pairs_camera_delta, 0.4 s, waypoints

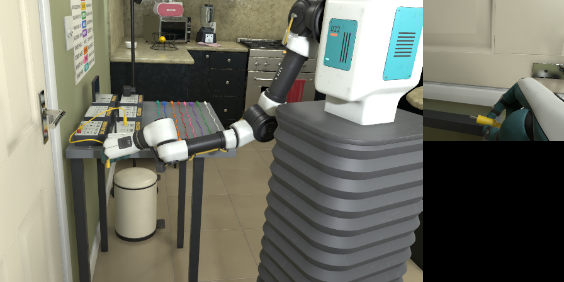R -325 61 1204, -53 36 77, -81 3 -58, 1, tips 15 35 124, 16 56 125, 7 45 63, -10 43 56, -22 42 51. Base. Camera 1338, 6 -94 -34

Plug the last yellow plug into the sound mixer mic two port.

position x=+3 y=-108 z=-27 rotation rx=+7.6 ry=-12.0 rz=-1.6 grip=-1 thumb thumb_x=+3 thumb_y=+18 thumb_z=-7 index index_x=+3 index_y=-18 index_z=-7 middle middle_x=+0 middle_y=+0 middle_z=+1 ring ring_x=+0 ring_y=-1 ring_z=+0 little little_x=+0 little_y=+0 little_z=+0 | base forward=+0 left=+0 turn_left=+0.0
